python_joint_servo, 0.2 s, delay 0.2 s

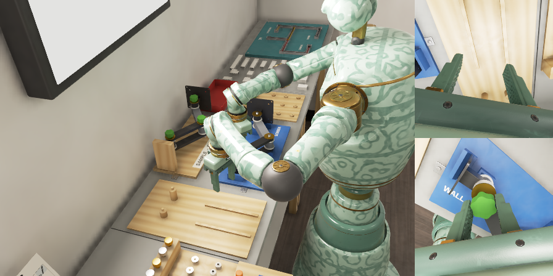R joints 71 -13 -72 75 106 -132 -105, 413 124 124, 0 -1 -100, 80 -60 1, 33. L joints 90 81 -87 125 120 -105 56, 370 368 169, 0 -1 -100, 34 94 -1, 60. Torso joints 333. Base. Camera -27 1202 1018, 38 -71 -59, -91 -41 -8
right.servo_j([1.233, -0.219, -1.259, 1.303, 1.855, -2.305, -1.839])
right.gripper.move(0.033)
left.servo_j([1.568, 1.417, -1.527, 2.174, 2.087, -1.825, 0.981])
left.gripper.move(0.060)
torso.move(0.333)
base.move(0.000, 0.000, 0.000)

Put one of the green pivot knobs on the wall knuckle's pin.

right.servo_j([1.205, -0.219, -1.261, 1.293, 1.807, -2.280, -1.871])
right.gripper.move(0.000)
